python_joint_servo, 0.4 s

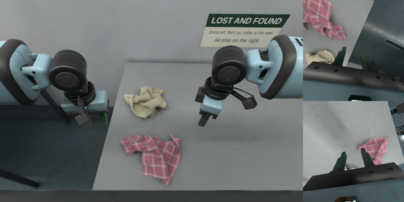R joints 116 43 -102 116 92 -82 6, 423 -179 192, 0 0 -100, -92 40 -1, 44. L joints 115 45 -101 120 92 -83 81, 402 182 193, 0 0 -100, -11 99 0, 44. Torso joints 473. Base. Head 0 49. Camera 146 0 590, 66 0 -75, 0 -100 0
right.servo_j([2.020, 0.752, -1.783, 2.021, 1.610, -1.424, 0.097])
right.gripper.move(0.044)
left.servo_j([2.002, 0.792, -1.757, 2.102, 1.600, -1.441, 1.415])
left.gripper.move(0.044)
torso.move(0.473)
base.move(0.000, 0.000, 0.000)
head.move(0.001, 0.850)

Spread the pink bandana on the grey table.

right.servo_j([2.008, 0.730, -1.788, 2.007, 1.600, -1.414, -0.043])
left.servo_j([1.983, 0.745, -1.746, 2.117, 1.587, -1.442, 1.195])
